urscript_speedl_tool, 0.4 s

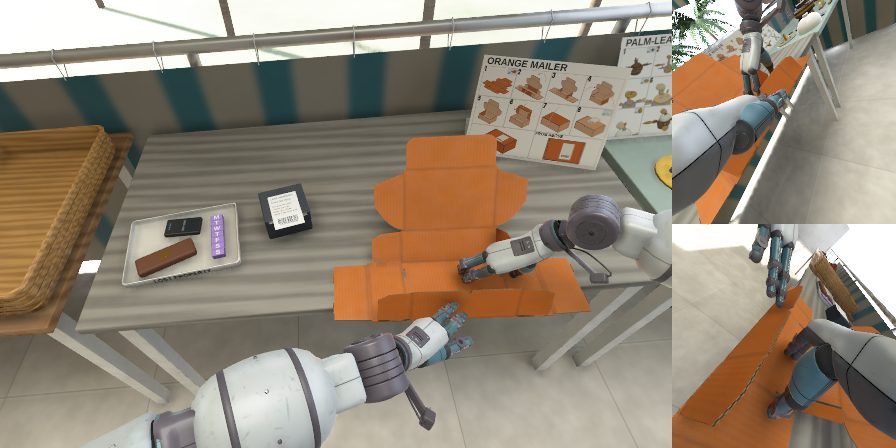R 335 787 467, -2 98 22, -100 -1 -5, 94, tips 19 4 155, 27 119 156, 6 118 155. L 140 789 274, 6 100 7, -69 9 -72, 34, tips 72 -128 92, 38 -178 119, 10 -188 129. Base. Camera 1590, -3 78 63, 100 4 0

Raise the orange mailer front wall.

speedl(in_tool([0.000, 0.000, 0.000, 0.00, 0.00, 0.00]), a=5) # right
rq_move(31) # right
set_thumb([-0.002, -0.018, -0.003]) # right
set_index([0.000, 0.007, -0.001]) # right
set_middle([0.000, 0.004, 0.000]) # right
speedl(in_tool([-0.024, -0.028, -0.004, -0.17, -0.01, -0.04]), a=5) # left
rq_move(183) # left
set_thumb([0.000, 0.000, 0.000]) # left
set_index([0.000, 0.000, 0.000]) # left
set_middle([-0.009, 0.009, 0.008]) # left
set_base([0.000, 0.000, 0.000])
